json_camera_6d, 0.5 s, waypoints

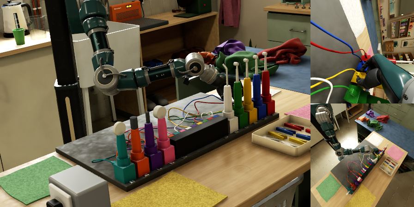R 299 8 1794, 44 88 -15, 76 -28 59, 10, tips 15 28 125, 15 64 126, 6 43 74, -10 40 66, -21 39 59. Base. Camera 710, -8 -94 -34
{"arm": {"position": [0.299, 0.008, 1.794], "rotation": [-0.481, 0.372, 0.794, 0.756, -0.282, 0.591], "gripper": 0.010, "thumb": [0.015, 0.028, 0.125], "index": [0.015, 0.064, 0.126], "middle": [0.006, 0.043, 0.074], "ring": [-0.010, 0.040, 0.066], "little": [-0.021, 0.039, 0.059]}, "base": [0.000, 0.000, 0.000]}

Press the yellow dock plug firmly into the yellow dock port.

{"arm": {"position": [0.300, 0.013, 1.795], "rotation": [-0.481, 0.372, 0.794, 0.756, -0.282, 0.590], "gripper": 0.004, "thumb": [0.015, 0.036, 0.125], "index": [0.016, 0.058, 0.126], "middle": [0.006, 0.043, 0.074], "ring": [-0.010, 0.040, 0.066], "little": [-0.021, 0.039, 0.059]}, "base": [0.000, 0.000, 0.000]}
